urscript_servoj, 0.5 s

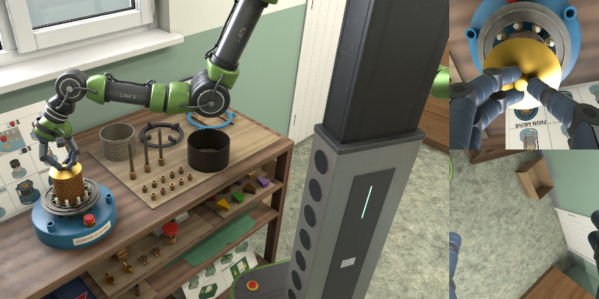R joints -2 -52 139 0 -94 -2, 211 -215 227, 55 3 -84, 84 5 55, 126, tips 0 -75 146, 12 74 147, -12 74 147. L joints 77 14 87 -15 -65 -158, 178 745 216, -1 -2 -100, -13 99 -2, 2, tips 0 11 145, 12 -11 147, -12 -6 146. Torso joints 806. Base. Camera -818 644 909, 77 -29 -57, -33 -94 3
servoj([-0.0271, -0.9041, 2.4251, -0.0051, -1.6406, -0.0269]) # right
rq_move(0) # right
set_thumb([0.000, -0.075, 0.146]) # right
set_index([0.012, 0.074, 0.147]) # right
set_middle([-0.012, 0.074, 0.147]) # right
servoj([1.3375, 0.2464, 1.5149, -0.2568, -1.1327, -2.7519]) # left
rq_move(250) # left
set_thumb([0.000, 0.011, 0.145]) # left
set_index([0.012, -0.011, 0.147]) # left
set_middle([-0.012, -0.006, 0.146]) # left
set_torso([0.806])
set_base([0.000, 0.000, 0.0000])

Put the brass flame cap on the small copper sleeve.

servoj([-0.0362, -0.9036, 2.4256, -0.0046, -1.6418, -0.0179]) # right
servoj([1.3378, 0.2469, 1.5049, -0.2582, -1.1228, -2.7493]) # left
rq_move(82) # left
set_thumb([0.000, 0.069, 0.146]) # left
set_index([0.012, -0.062, 0.149]) # left
set_middle([-0.012, -0.067, 0.148]) # left
